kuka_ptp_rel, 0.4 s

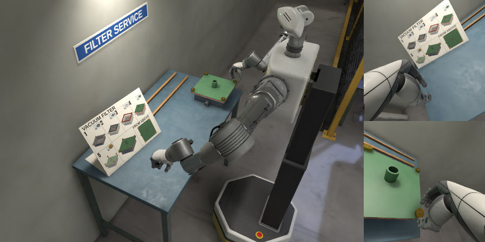R joints 12 89 -67 137 0 -66 113, 400 -421 118, 0 -1 -100, 90 -44 0, 36, tips 14 24 134, 26 76 136, 7 77 135, -11 44 71. L joints 35 108 -91 123 -13 -18 112, 421 503 174, 0 0 -100, -100 0 0, 9, tips 16 -33 134, 16 -69 135, 7 -47 80, -11 -44 71. Torso joints 854. Base. Camera -51 1210 1250, 34 -65 -68, -88 -47 0

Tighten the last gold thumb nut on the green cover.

R: PTP_REL {A1 1.46, A2 7.21, A3 -0.81, A4 -15.37, A5 -13.89, A6 51.38, A7 -24.09}
R: GRIP(35.6)
L: PTP_REL {A1 0.05, A2 -0.04, A3 -0.01, A4 0.03, A5 0.20, A6 -0.06, A7 -0.19}
L: GRIP(9.2)
